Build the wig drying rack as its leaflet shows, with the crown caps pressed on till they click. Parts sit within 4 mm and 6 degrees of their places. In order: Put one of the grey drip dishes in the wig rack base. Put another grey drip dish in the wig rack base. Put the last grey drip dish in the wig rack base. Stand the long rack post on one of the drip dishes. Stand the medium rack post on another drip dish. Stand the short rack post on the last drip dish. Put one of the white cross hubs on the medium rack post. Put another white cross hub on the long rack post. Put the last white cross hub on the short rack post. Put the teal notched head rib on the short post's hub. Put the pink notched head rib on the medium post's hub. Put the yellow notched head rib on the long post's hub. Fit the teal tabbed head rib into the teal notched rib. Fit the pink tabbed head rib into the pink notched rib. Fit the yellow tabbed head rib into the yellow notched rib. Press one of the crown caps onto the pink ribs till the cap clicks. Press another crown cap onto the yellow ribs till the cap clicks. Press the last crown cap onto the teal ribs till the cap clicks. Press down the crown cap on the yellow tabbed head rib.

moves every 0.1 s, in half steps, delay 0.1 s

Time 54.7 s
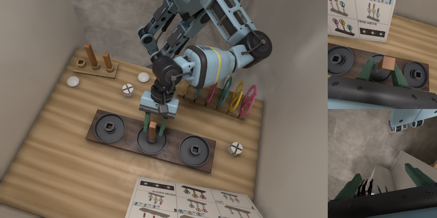C568 R424609541501600500543499410110e449573611 L502661302486581443403500524046e579632364

L494414507502504499500
L472430536506518498500
L447456564509532496500
L432482581511538495500
L428498587511542495500
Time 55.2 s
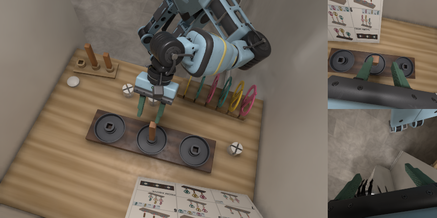C568 R424609541501600500543499409110e449573611 L492646314477584451410500543046e574627359

L430508586510542493500
L429512589510544493500
L429514589510544493500
L429514589509544492500
L431514588509542492500
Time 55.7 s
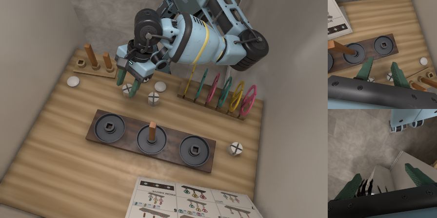C568 R424609541500600500543499410110e449573611 L475649336468589469431501573046e565618352

L433514587509542490500
L433514587509544490500
L433516587507544491500
L433516587504542490500e412436481
L434518585504542490500
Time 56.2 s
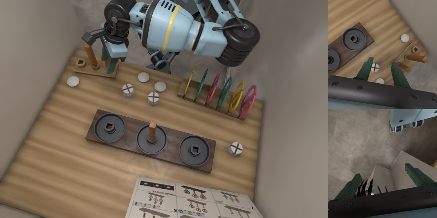C568 R424609541500600500543500410110e449573611 L455653362469594489469501595046e546600346

L433518587503544488500
L434518585503542488500
L438518579502540490500
L444520572501536491500
L462526549499524494500e427492513
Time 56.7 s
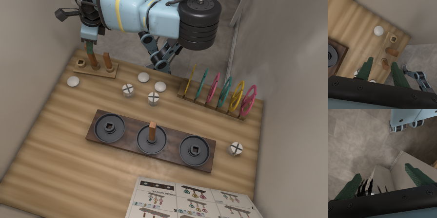C568 R424610541501600500543500409110e449573611 L439658382477597501504500600046e516587348

L481530526501514497500e459508506
L492520508e488512498
L498506501e497506499
hold
hold
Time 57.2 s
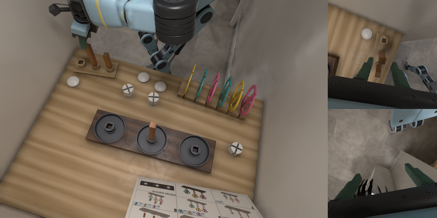C568 R424609541500600500543499409110e449573611 L435662387479598503513500599046e511589349

L500524500
L500548500500498500500
L500564500
L500568500
L500564500
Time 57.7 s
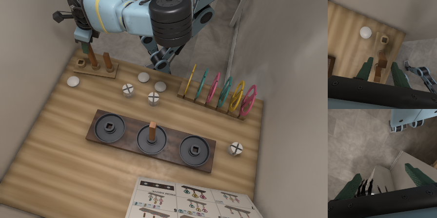C568 R424609541501600500543499410110e449573611 L435673387480598503512500599046e508593348

L499550498
L499528498
L500510500
hold
hold
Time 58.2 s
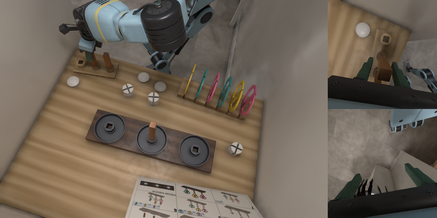C568 R424609541501600500543499410110e449573611 L435682387479598503512500599046e505595348

L500500500500500500460
L500500500500500500460
L500500500500500500460
L500500500500500500469
hold
hold
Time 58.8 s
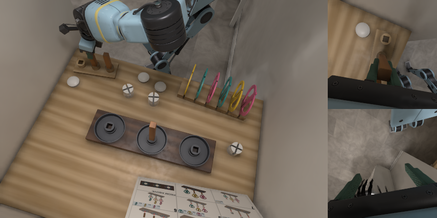C568 R424609541501600500543499409110e449573611 L435682387479598503512500599020e505595348

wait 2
L500474500
L502446499e519482498
L509420492500496500500e537478495
L521408482500492500500
L530402474500488500500
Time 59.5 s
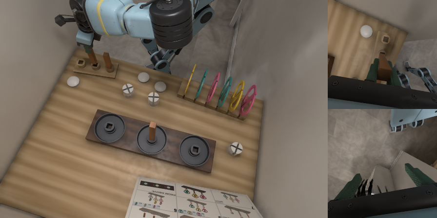C568 R424610541501600500543499409110e449573611 L438664385479598502508500600020e513590348

L538402466499486498500
L549412457499482498500
L561430448500476500500
L575460436500470500500
L584486427501468497500e601558496
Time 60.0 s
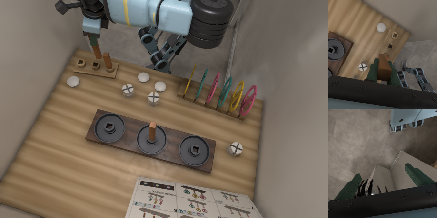C568 R424610541501600499543499409110e449573611 L454646371479598497487500599020e536590346

L587504424501466497500e598576502
L585512425499466498500
L584514423499466498500
L585514425499466498500
L587516424499466498500
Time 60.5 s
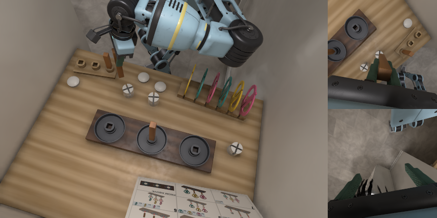C568 R424609541501600499543499409110e449573611 L475648352481598492460499592020e560612350

L587516424499466498500
L586516422500464500500e558566538
L587516424499466498500
L589518423499466498500
L588518421497466499500e539532536
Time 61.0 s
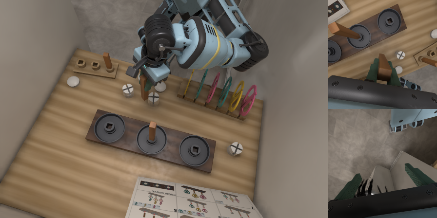C568 R424609541501600500543499410110e449573611 L501652330484598487431499572020e574630360

L587518424497466499500e537510532
L587518424499466498500e539496529
L587518424499466498500e533496525
L587518424499466498500
L585518425497466499500
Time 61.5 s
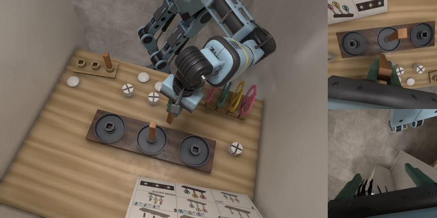C568 R424610541501600500543499410110e449573611 L522657312489598483414499550020e583631367

L586518426498466501500
L584518427500466500500
L576520433499470498500
L554526453499480498500
L528532475497490499500
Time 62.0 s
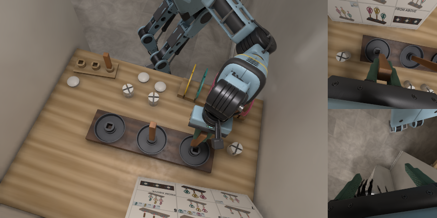C568 R424609541501600500543499410110e449573611 L542662295494598481403499525020e583632368

L511522489
L501506497499498498500
L500500500
hold
hold
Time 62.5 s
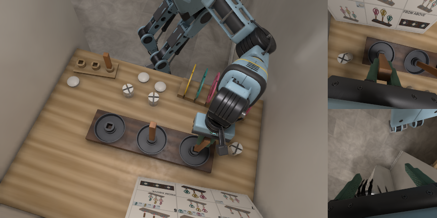C568 R424609541501600500543499410110e449573611 L543665293495598480403500523020e584632368

L500502500
L498506501
L498508501
L500510500
L500512500
L500512500
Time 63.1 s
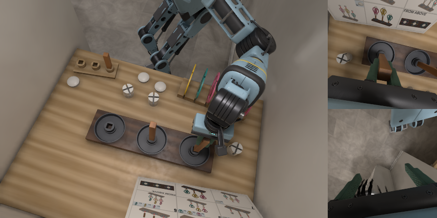C568 R424609541501600500543499410110e449573611 L543667293496598480403500523020e584633368

L499510498
L500510500
L500512500
L500512500
L500500500
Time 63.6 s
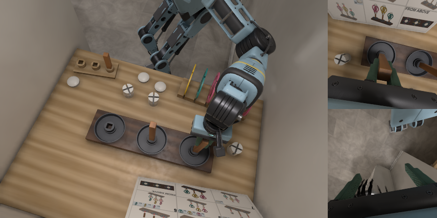C568 R424609541501600500543499409110e449573611 L543670293495598480403500523020e584634369

hold
hold
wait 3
L500498500
L500488500
L500480500
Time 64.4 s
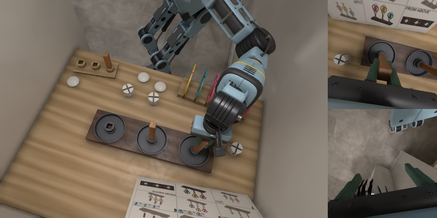C568 R424609541501600500543499410110e449573611 L543669293495598480403500523020e584633369

L500484500
hold
hold
hold
L500502500
L500504500
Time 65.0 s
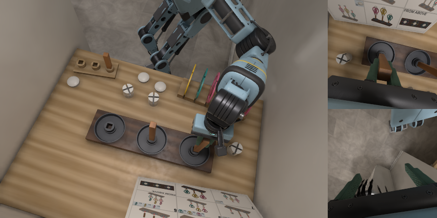C568 R424609541501600500543499410110e449573611 L543667293495598480403500523020e584633368

L499506498
L499508498
L500510500500502500500
L501510502
L500510500
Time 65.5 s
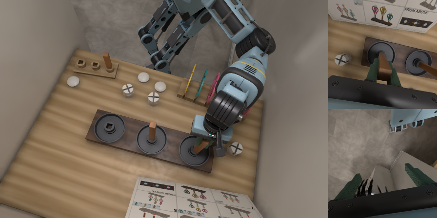C568 R424609541501600500543499410110e449573611 L543670293495598480403500524020e584633369

L500512500
L500512500
L499514498
L499510498
L499510498498500501500
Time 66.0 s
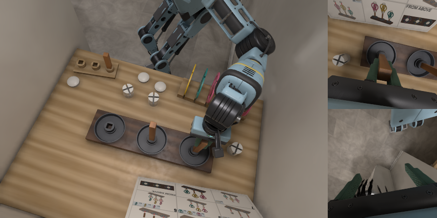C568 R424609541501600500543499410110e449573611 L543673293495598481403500524020e584634369

L499510498
L499510498
L499510498
L499512498
L499510498
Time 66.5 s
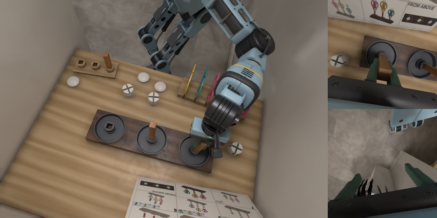C568 R424609541501600500543499410110e449573611 L543675293495598480403500524020e584635369

L499508498
L499508498
L499508498
L499508498
L499510498
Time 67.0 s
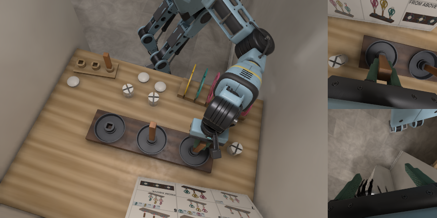C568 R424609541501600500543499410110e449573611 L543677294495598480403500524020e584635370

L499500498500500500500
hold
hold
hold
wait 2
L499502498498500501521
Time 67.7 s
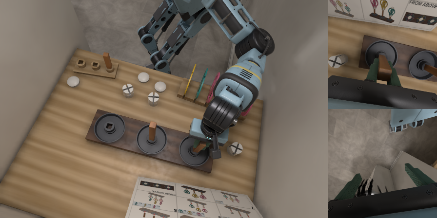C568 R424609541501600500543499410110e449573611 L543677293496598481403500524020e584635369

hold
hold
hold
hold
hold
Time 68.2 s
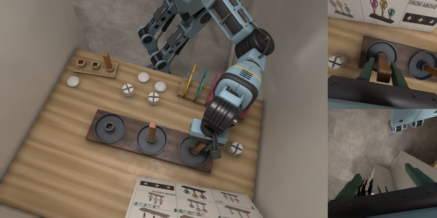C568 R424609541501600500543499409110e449573611 L543677293495598480403500524041e584635370

hold
hold
L501476502500500500506
L501450502
L500424500
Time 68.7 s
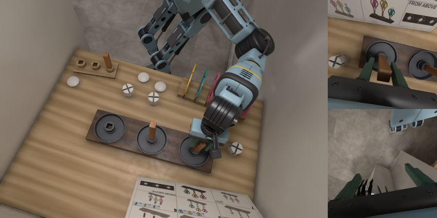C568 R424609541501600500543499410110e449573611 L543672293495598480403500524047e584634369

L493414505
L469430530504498500500e496472486
L444456557508498499500e501472491
L431482573511498495500e496482491
L424496578512498497500e492492491
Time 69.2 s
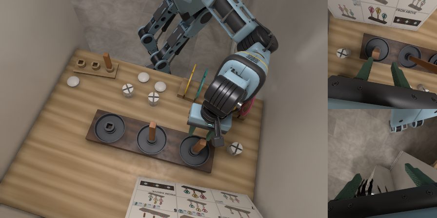C568 R424609541501600500543499409110e449573611 L533656304496599484403500523047e583628366

L423506579510498498500e489496489
L423508579510498498500e485492485
L423510579513498499500e481486480
L423510579513496499500
L423512580512496497500
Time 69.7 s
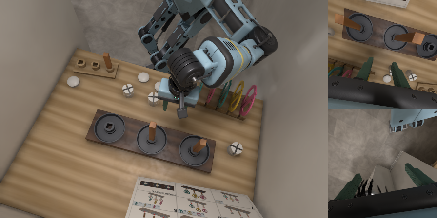C568 R424609541501600500543499410110e449573611 L512658325499600493402500520047e578626362

L423512579510498498500
L423512579511498500500
L423510579513498499500
L421512579513498499500
L423512579511496500500
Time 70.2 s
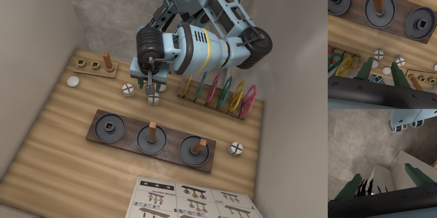C568 R424609541500600500543500410110e449573611 L491661346501600502402501518047e566617353

L423514579511496500500
L424514578511498500500
L423514579511498500500
L422512577511496500500
L422514577511496500500
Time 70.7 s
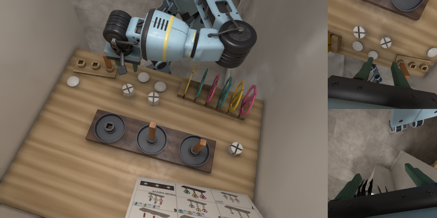C568 R424609541500600500543500410110e449573611 L471665367502599511401501516047e545603346

L422514577511498500500e401462492
L427514574511498500500e402478498
L433516568511496500500e410482503
L452524545507498501500
L474532522
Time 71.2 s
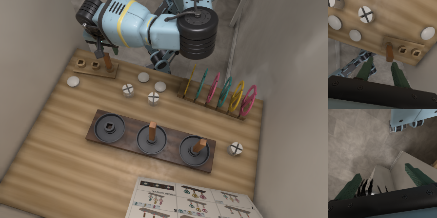C568 R424609541501600500543499409110e449573611 L454668384504598519401501514047e520596345

L491522508503498501500
hold
L500502500501500502500
L499500498
hold
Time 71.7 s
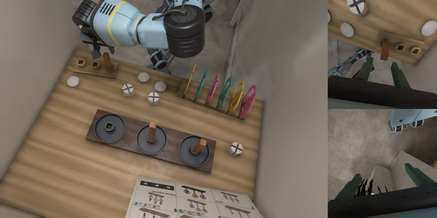C568 R424609541501600500543499410110e449573611 L452672386503598521401500513047e518596345

L500504500
L500524500
L498546501
L497562499
L499568498
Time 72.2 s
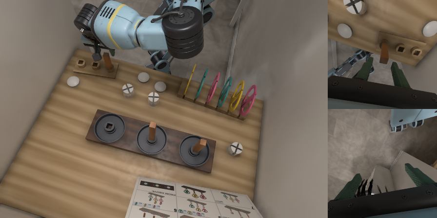C568 R424609541501600500543499409110e449573611 L452679386503598521401500513047e516599345

L500562500
L501552502
L500528500
L500508500
hold
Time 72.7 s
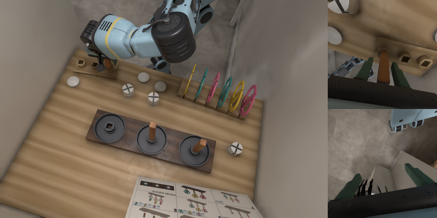C568 R424609541501600500543499410110e449573611 L452692386503598521401500513047e512603346

hold
L500500500500500500460
L500500500500500500460
L500500500500500500461
hold
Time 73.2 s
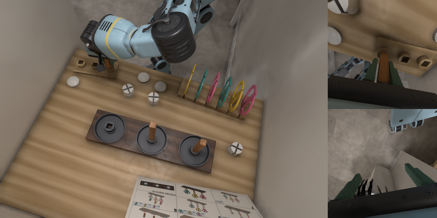C568 R424609541501600500543499409110e449573611 L452692386503598521401500513020e512602346

hold
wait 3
L500478500
L500456496500498500500e518488497
L503444477500486500500e537490495
L506444452500472500500
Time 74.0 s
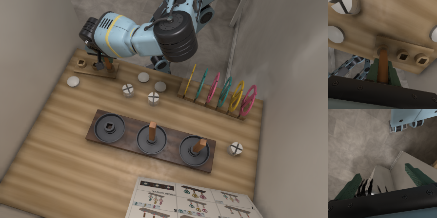C568 R424609541501600500543499410110e449573611 L452684384502598521400500509020e517601345

L506452428500458500500
L510466411500448500500
L511474404500442500500
L510478402500442500500
L510480400500442500500
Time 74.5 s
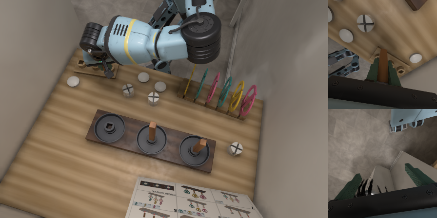C568 R424610541501600500543499409110e449573611 L454675364493598520406500467020e533601344

L509482398500442500500
L512484399500442500500e527512502
L512486399499442498500e522512501
L513490397500440500500
L511494398498442501500
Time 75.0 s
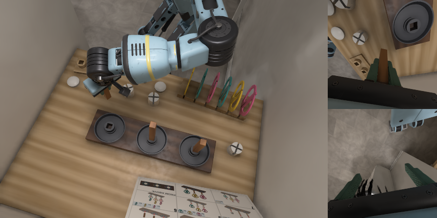C568 R424609541500600500543499410110e449573611 L458670333483598513442500419020e540603345

L512502401498444501500
L510506411500450500500
L505518441499466498500
L503528471497484499500
L501522491498494501500
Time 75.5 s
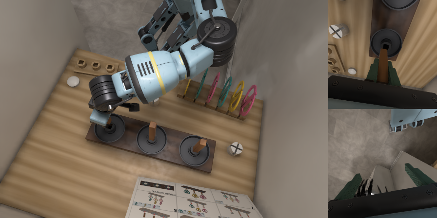C568 R424609541501600500543499409110e449573611 L460674314480598505476500403020e538603344

hold
L500500500
hold
hold
L498502501
L498506501
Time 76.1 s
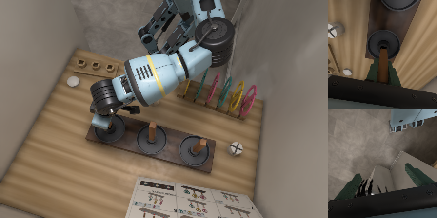C568 R424609541501600500543499410110e449573611 L460675314479598505477500403020e538604344

L498510501
L500510500
L500510500
L500510500
L500510500
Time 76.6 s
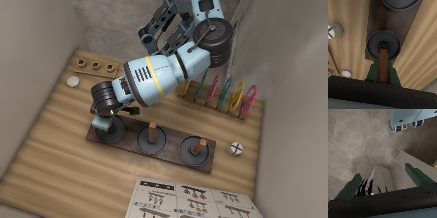C568 R424609541501600500543499409110e449573611 L460678314479598505477500403020e537604344

L500510500
L500510500
L500510500
L500510500
L500512500
